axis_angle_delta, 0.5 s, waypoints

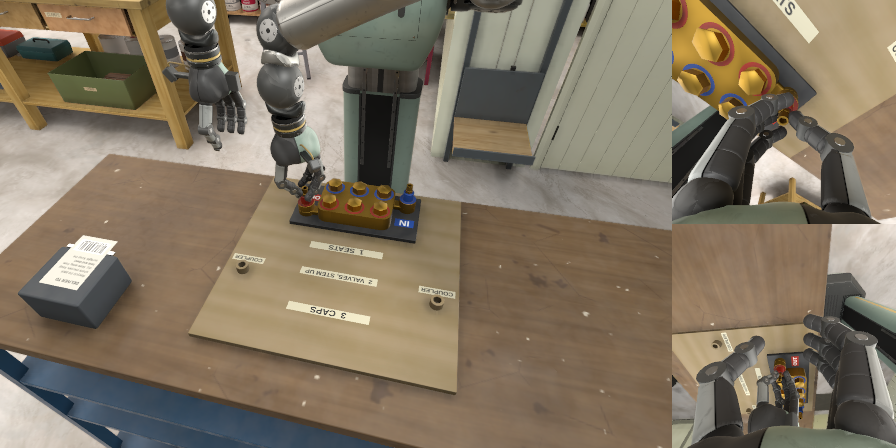R 393 -256 180, 0 0 -100, -100 1 0, 45, tips 0 -32 145, 23 30 147, 0 31 147, -23 30 147. L 420 -84 89, -7 7 -100, 62 -78 -10, 9, tips 0 14 145, 23 2 146, 0 -13 148, -23 -2 146. Base. Camera 1013 140 618, -68 -18 -71, -24 97 -2

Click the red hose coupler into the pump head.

right position: 0.0 0.0 0.0; gripper: 4.5; thumb: 0.0 0.0 0.0; index: 0.0 0.0 0.0; middle: 0.0 0.0 0.0; ring: 0.0 0.0 0.0
left position: 0.0 0.0 -0.1; gripper: 2.9; thumb: 0.0 1.1 -0.1; index: 0.0 -2.0 0.1; middle: 0.0 -0.9 -0.1; ring: 0.0 -1.8 0.1
base: 0.0 0.0 0.0
